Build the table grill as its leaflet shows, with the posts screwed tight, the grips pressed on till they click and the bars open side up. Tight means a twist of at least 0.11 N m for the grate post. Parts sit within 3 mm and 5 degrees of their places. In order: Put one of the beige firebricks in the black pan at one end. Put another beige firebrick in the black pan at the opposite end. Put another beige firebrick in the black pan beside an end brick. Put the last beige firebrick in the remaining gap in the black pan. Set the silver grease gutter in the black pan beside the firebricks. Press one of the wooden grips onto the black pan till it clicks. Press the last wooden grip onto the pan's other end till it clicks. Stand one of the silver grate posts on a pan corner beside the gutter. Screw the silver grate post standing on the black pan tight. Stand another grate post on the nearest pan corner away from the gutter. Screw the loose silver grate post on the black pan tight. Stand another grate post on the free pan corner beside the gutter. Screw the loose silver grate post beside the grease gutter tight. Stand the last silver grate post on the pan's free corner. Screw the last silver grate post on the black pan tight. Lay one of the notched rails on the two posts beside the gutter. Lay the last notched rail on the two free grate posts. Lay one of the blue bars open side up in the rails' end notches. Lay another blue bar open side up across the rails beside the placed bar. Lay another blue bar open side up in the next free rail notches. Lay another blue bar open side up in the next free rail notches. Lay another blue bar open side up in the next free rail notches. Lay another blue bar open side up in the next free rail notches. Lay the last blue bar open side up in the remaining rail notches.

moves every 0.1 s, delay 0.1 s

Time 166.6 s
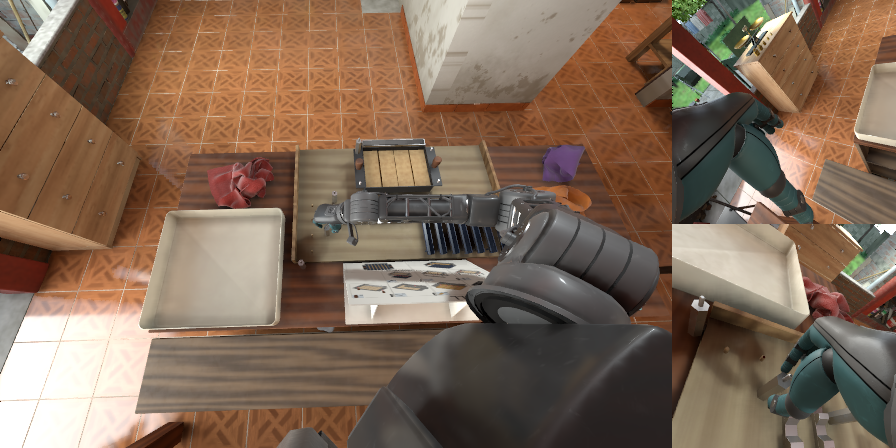C568 R490687321500600500406500533016t515525624i515569625m506544574r490540566e602622308 L373584185501600500577499436096t515512623i521394624m504394625r487393622e429595114 E450568

Rt500505500
Rt500504499i500496499r500500499
Rt501510497i501490497m500500497r500500497
Rt501516494i502485494
Rm500500497r500500497
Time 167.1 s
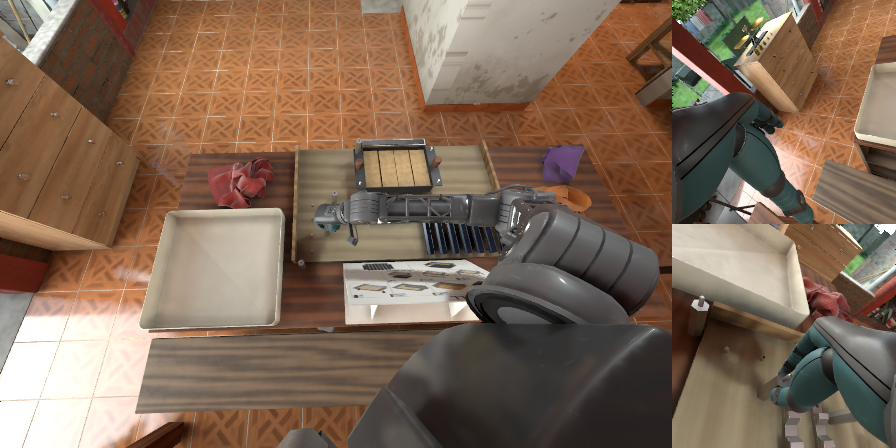C568 R490687321500600500406500533004t515533624i515561625m506544572r490540563e602622308 L373584185501600500577499436096t515512623i521394624m504394625r487393622e429595114 E450568

R500497500t502516495i503484495m500500497r500500497
R500484500t502516495i503484495m500500497
R499469500m500500497r500500497
R499459501m500500497
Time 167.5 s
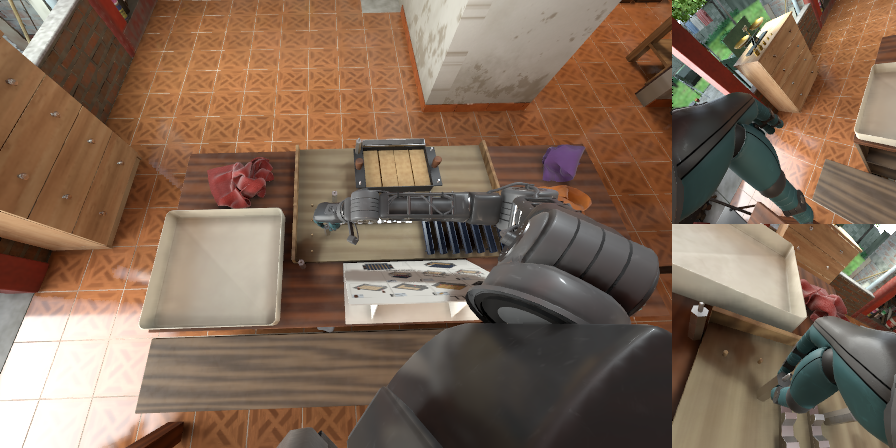C568 R490683321500600500406500533004t515533624i516561625m506544569r490540560e602621308 L373584185501600500577499436096t515512623i521394624m504394625r487393622e429595114 E450568

R499455500m500500497r500501497
R500454500
R500454500m500500497r500501498
R501455503
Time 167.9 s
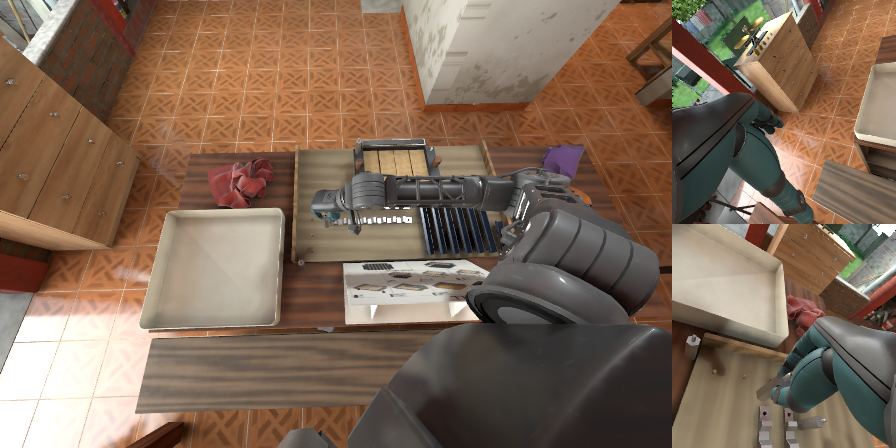C568 R490661321500600500406500533004t515533624i516561625m506544565r490541557e604613316 L373584185501600500577499436096t515512623i521394624m504394625r487393622e429595114 E450568

R504458507500499500500
R511470516500493500500m500501499r500502499
R517484524500485499500
R522494531500482499500e519450512
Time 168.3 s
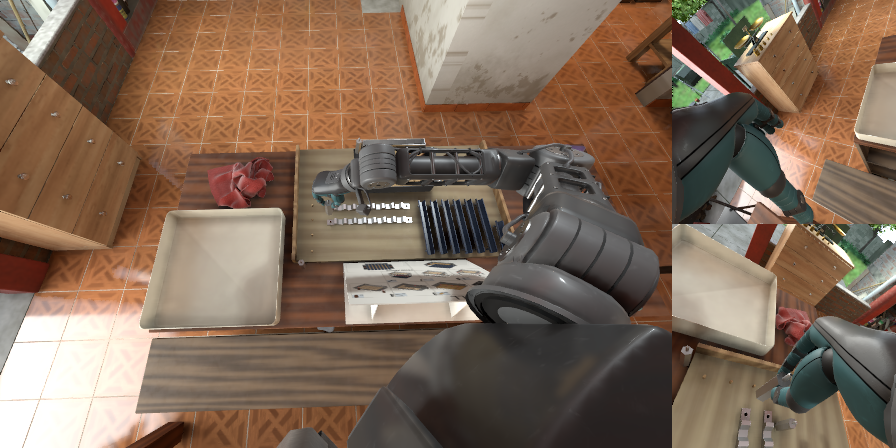C568 R494648328501600500403501522004t515533624i516561625m506545563r490543556e608598323 L373584185501600500577499436096t515512623i521394624m504394625r487393622e429595114 E450568

R523498535499481500500e517460505
R524499536499481501500e512477499
R524499537500481501500e508492496
R524500536500481500500e503501497
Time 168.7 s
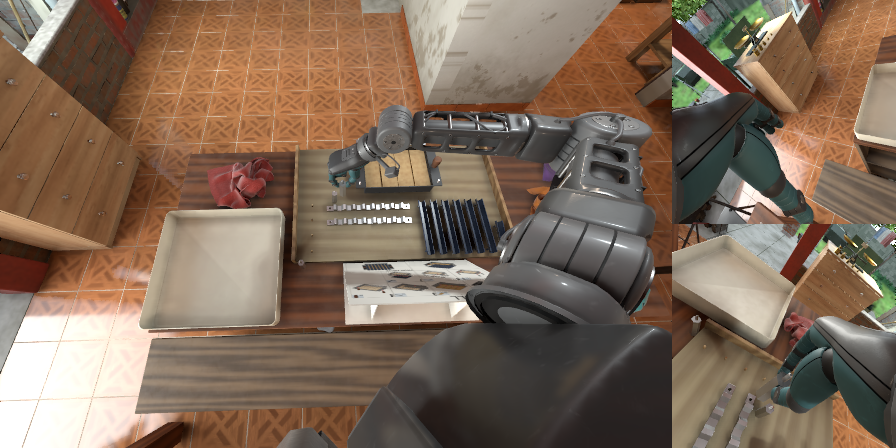C568 R503648341500600500400500498004t515533624i516561625m506545563r490543556e613587324 L373584185501600500577499436096t515512623i521394624m504394625r487393622e429595114 E450568

R524500536500481500500e498502501
R524500535500481499500
R523502533500482499500
R518512527500486500500
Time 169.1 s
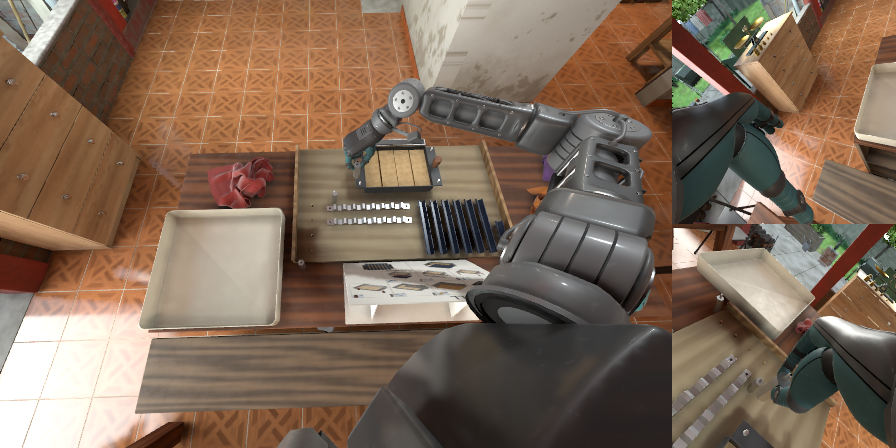C568 R515648359500600500406500467004t515533624i516561625m506545563r490543556e612587325 L373584185501600500577499436096t515512623i521394624m504394625r487393622e429595114 E450568

R513523519500490500500
R507533509
R503537503
R501536500
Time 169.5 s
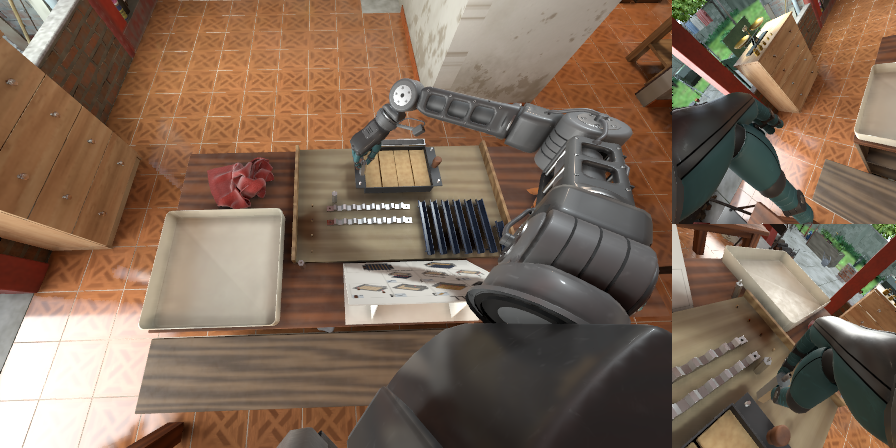C568 R518659364500600500409500459004t515533624i516561625m506545563r490543556e609589326 L373584185501600500577499436096t515512623i521394624m504394625r487393622e429595114 E450568

R500529500
R499516500
R500505500
hold
